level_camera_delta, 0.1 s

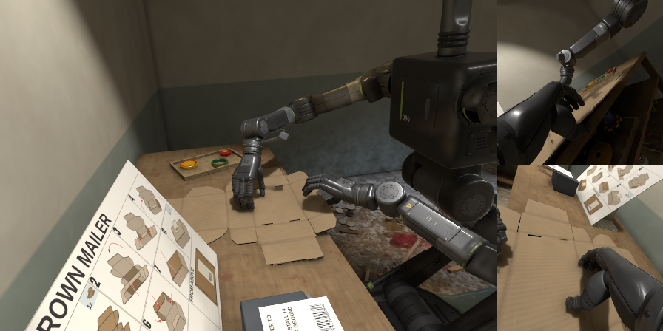R -3 459 824, 13 99 -9, -45 -2 -89, 72, tips 15 2 124, 21 90 125, 4 89 125, -12 92 122, -27 93 108. L 172 447 801, -54 71 46, 56 71 -43, 35, tips 15 -20 124, 21 -70 125, 4 -70 125, -12 -71 122, -27 -73 109. Base. Camera 1277, -2 39 92, 100 6 0

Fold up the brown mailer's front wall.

R503518503502500497505t499502501i500500500m498511502l500500500 L490485499488486481486t500496500i500500500m500500500r500500500l500500500 B500500500
